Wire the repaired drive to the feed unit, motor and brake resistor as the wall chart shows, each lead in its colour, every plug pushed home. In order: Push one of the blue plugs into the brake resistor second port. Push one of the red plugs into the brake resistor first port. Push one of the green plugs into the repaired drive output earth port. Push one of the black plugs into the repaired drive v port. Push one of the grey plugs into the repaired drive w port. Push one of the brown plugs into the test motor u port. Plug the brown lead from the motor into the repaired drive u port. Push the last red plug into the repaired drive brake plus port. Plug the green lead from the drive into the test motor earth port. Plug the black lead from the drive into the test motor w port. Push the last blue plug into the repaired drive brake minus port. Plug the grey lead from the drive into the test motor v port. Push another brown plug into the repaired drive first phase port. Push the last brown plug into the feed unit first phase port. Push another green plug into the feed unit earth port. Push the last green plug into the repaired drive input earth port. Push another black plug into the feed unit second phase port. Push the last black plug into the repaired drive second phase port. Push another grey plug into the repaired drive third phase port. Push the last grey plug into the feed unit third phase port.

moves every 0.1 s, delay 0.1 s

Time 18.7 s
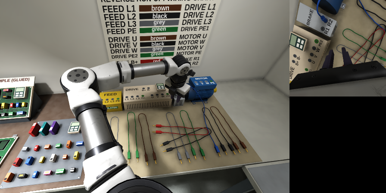C543 R541626372507599513570504428026e458562324 E494543

R490509486489508512500
R490510486490508512500
R490512487490508513500
R491514486490509513500
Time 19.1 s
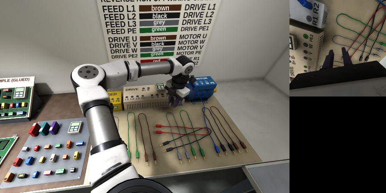C543 R537630366490599497560504420026e464562327 E494543

R490516486491508513500
R490517486491508513500
R490517486491508513500
R491518486492509513500e514522509
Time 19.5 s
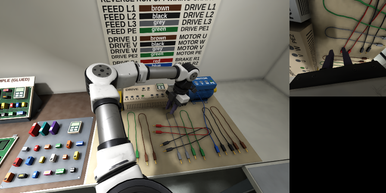C543 R533637360470594485548502412026e472564331 E494543

R492518487493508512500e507546509
R493515490495505509500e501560506
R495508494497503506500
R498503498
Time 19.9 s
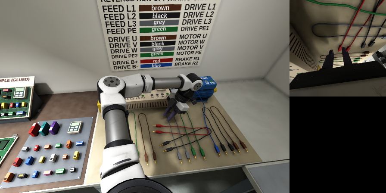C543 R530644355455587480540500408026e473582333 E494543

R500500500500500501500
hold
hold
R493506497500499500506
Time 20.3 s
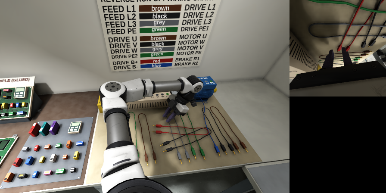C543 R529644355453586480539500408026e474582333 E494543

R487512493500498500500e487501496
R484515492500497500500
R485515492500497500500
R485515492500498500500
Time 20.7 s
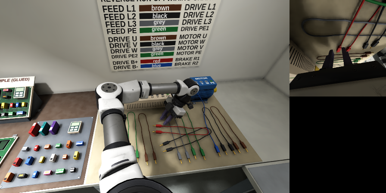C543 R524649352454586479542500409030e468584331 E494543

R487513493500498500500
R492508495
Re505465501
Re507464502
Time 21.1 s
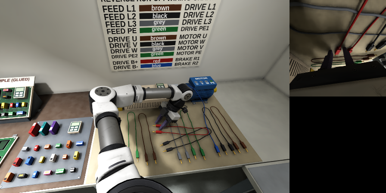C543 R520653350454586478544500410032e465585330 E494543

R500500500500500500468e507464502
Re507464502
Re507464502
hold
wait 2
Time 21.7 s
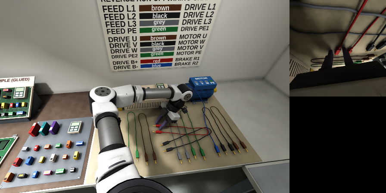C543 R520653350454586478544500410015e465585330 E494543

hold
hold
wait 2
R502486505504498496500e501456499
R505472509508496492500
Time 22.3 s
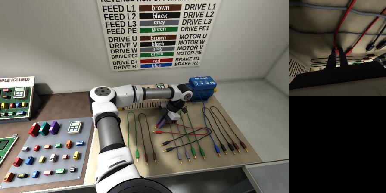C543 R520653350455586478544500410011e465578330 E494543

R508464512510494490500
R509467515511494489500
R510472517512494488500
R511477517512493488500
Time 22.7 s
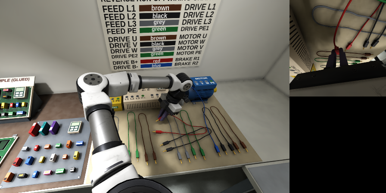C543 R523638356470595490552507415011e459568326 E494543

R511481517513493488500
R511485518513494488500
R512488518512494488500
R512490519512494488500
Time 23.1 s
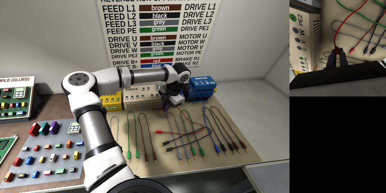C543 R528631363487599506562513422011e453566322 E494543

R512491519513494488500
R512491519513493488500
R512490518513493488500
R512490518512494488500
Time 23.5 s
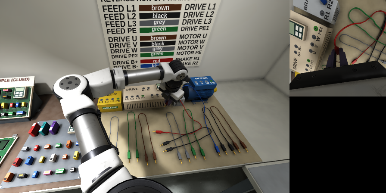C543 R533627372503597524572515432011e449568320 E494543

R512491518512494488500
R512491519513494488500
R512491519513494489500
R512491519513494489500
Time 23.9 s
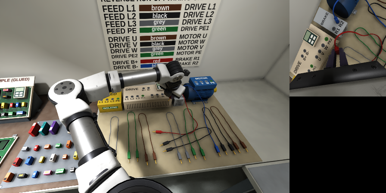C543 R538623380516589543580513441011e446571318 E494543

R512491519513493488500
R512491519512493488500
R512491519512494488500
R512491519513494488500e499522501
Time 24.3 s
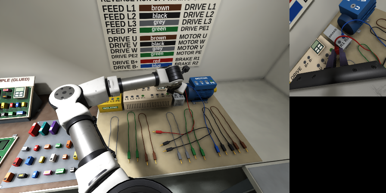C543 R544619388525576560587509452011e445577318 E494543

R512493519513494488500
R511497518513494489500
R508510514511495490500
R505521510508496492500
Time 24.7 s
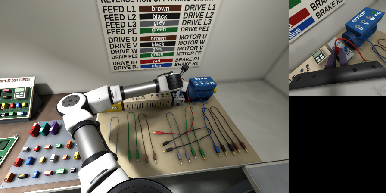C543 R548617396531558575592502461011e446589319 E494543

R501527506505497495500
R500526502
R500516500
R500506499
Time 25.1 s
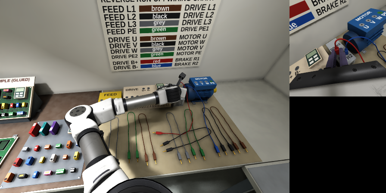C543 R549628398532552580593498464011e447599318 E494543

hold
hold
hold
Re500486503
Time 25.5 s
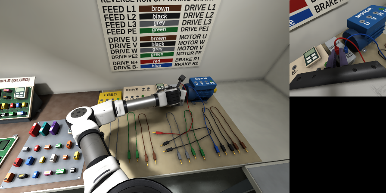C543 R549629398532552580593499464011e447599318 E494543

Re499469505
Re501460506
Re502460506
Re505463504
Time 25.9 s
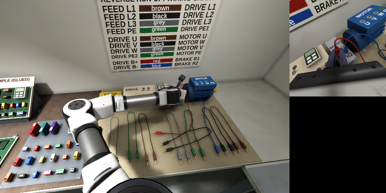C543 R549628398531551580593499464011e447584320 E494543

R499500501e506463503
Re510461503
Re509468502
hold
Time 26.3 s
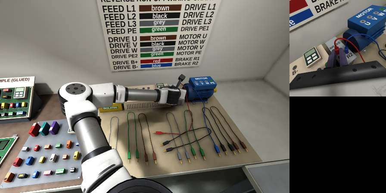C543 R549628398532551580593499464011e451569321 E494543

hold
hold
hold
R501505499500500501500
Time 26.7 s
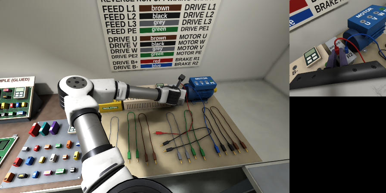C543 R549628398532552580593499464011e451568321 E494543

R501510498
R501510499
R500508500
R500507500
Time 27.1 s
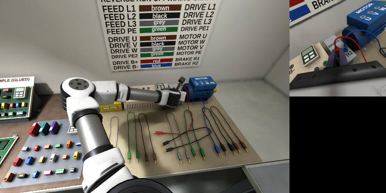C543 R549632398531552580593499464011e451571322 E494543

R500508500
R500507499
hold
hold
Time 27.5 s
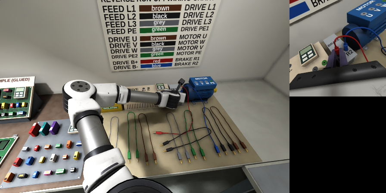C543 R549634398531551580593500464011e451573322 E494543

hold
R500508499
R501512500498500501500
R501515500
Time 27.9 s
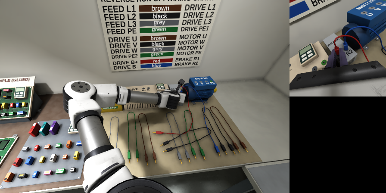C543 R549635398531551580593500464011e452574323 E494543

R501515500
R501516501497501500500
R501515501
hold
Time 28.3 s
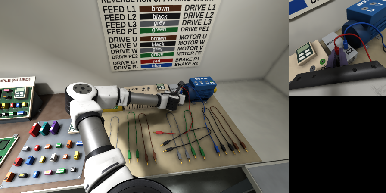C543 R549637399531551580593500464011e452576324 E494543

R501513501
R501509500497500501500
R500505500498500501500
R500501499
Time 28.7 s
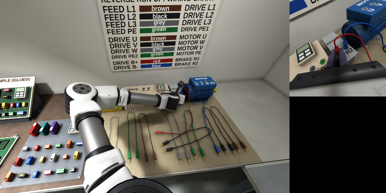C543 R549636398531551580593500464011e451576323 E494543

R500498499499500500500
hold
hold
hold
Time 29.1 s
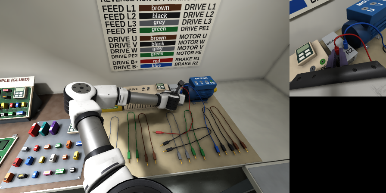C543 R549636398531551580593500464011e451575322 E494543

hold
hold
hold
hold
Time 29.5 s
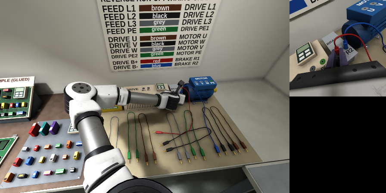C543 R549636398531551580593500464011e451575322 E494543

hold
hold
hold
hold
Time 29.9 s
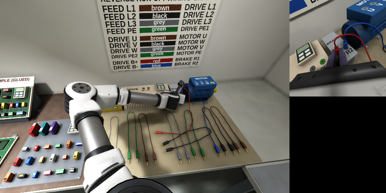C543 R549636398531552580593500464011e451575322 E494543

hold
hold
hold
hold
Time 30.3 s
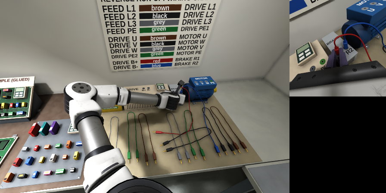C543 R549636398531552580593500464011e451575322 E494543

hold
hold
hold
hold
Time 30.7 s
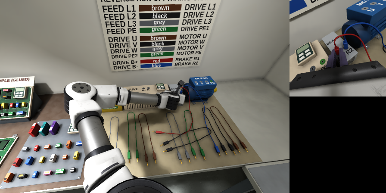C543 R549636398531552580593500464011e451575322 E494543

hold
hold
hold
hold
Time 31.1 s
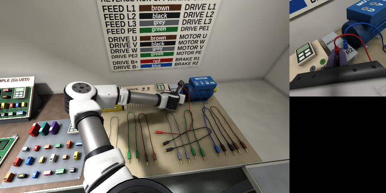C543 R549636398531552580593500464011e451575322 E494543

hold
hold
hold
hold
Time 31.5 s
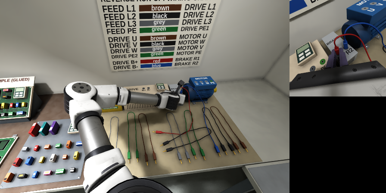C543 R549636398531552580593500464011e451575322 E494543

hold
hold
hold
hold
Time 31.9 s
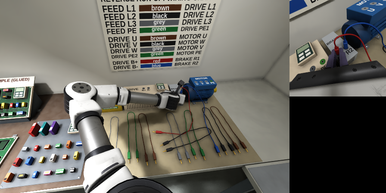C543 R549636398531552580593500464011e451575322 E494543

hold
hold
hold
hold
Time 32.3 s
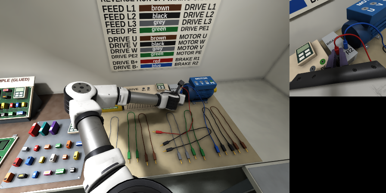C543 R549636398531552580593500464011e451575322 E494543

hold
hold
hold
hold
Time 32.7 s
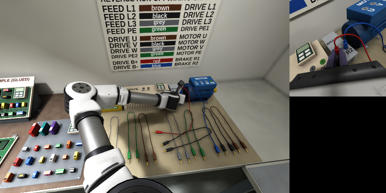C543 R549636398531552580593500464011e451575322 E494543

hold
hold
hold
hold
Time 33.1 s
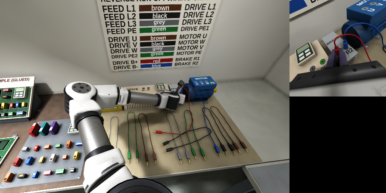C543 R549636398531552580593500464011e451575322 E494543

R500498498500500500510
R500498498500500500509
hold
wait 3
R498498497
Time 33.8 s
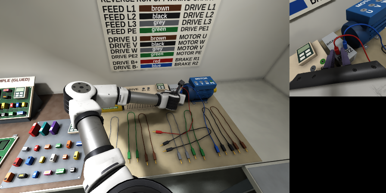C543 R549636398531552580593500464020e451574323 E494543

R494491486
R491484475498499500500
R491483468495499501500
R494485468490498503506
